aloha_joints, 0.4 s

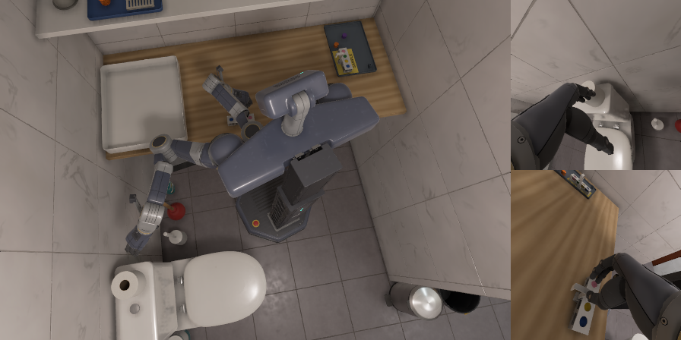R joints -76 78 90 63 -110 -106 123, 401 17 923, 0 0 -100, -40 -91 -1, 22, tips 15 28 125, 24 66 125, 6 65 125, -10 41 66, -21 39 59. L joints 51 69 72 108 -46 -86 -45, 7 642 1013, 0 0 -100, 22 -97 0, 96, tips 15 12 123, 21 -106 124, 4 -106 125, -13 -107 122, -28 -104 102. Torso joints 598. Base. Camera -267 290 2205, 25 -13 -96, -46 -89 0
[0.893, 1.197, 1.264, 1.879, -0.810, -1.510, -0.779, 1.00, 0.015, 0.012, 0.123, 0.021, -0.106, 0.124, 0.004, -0.106, 0.125, -0.013, -0.107, 0.122, -0.028, -0.104, 0.102, -1.319, 1.366, 1.576, 1.097, -1.914, -1.842, 2.154, 0.23, 0.015, 0.028, 0.125, 0.024, 0.066, 0.125, 0.006, 0.065, 0.125, -0.010, 0.041, 0.066, -0.021, 0.039, 0.059, 0.598, 0.000, 0.000, 0.000]

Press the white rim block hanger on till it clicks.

[0.891, 1.195, 1.265, 1.879, -0.808, -1.507, -0.778, 1.00, 0.015, 0.012, 0.123, 0.021, -0.106, 0.124, 0.004, -0.106, 0.125, -0.013, -0.107, 0.122, -0.028, -0.104, 0.102, -1.338, 1.382, 1.610, 1.138, -1.943, -1.822, 2.134, 0.24, 0.015, 0.028, 0.125, 0.024, 0.066, 0.125, 0.006, 0.065, 0.125, -0.010, 0.040, 0.066, -0.021, 0.040, 0.060, 0.598, 0.000, 0.000, 0.000]
